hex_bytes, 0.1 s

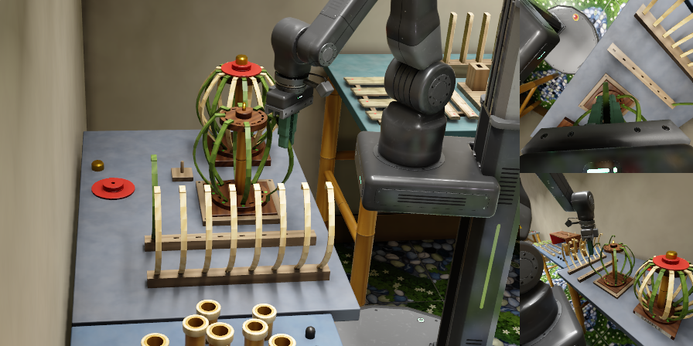R 99 782 1652, -1 100 0, -59 0 -81, 10. Base. Camera 1742, 3 46 89, 100 -5 0

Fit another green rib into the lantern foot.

7E07FC809800800800FF0800800800
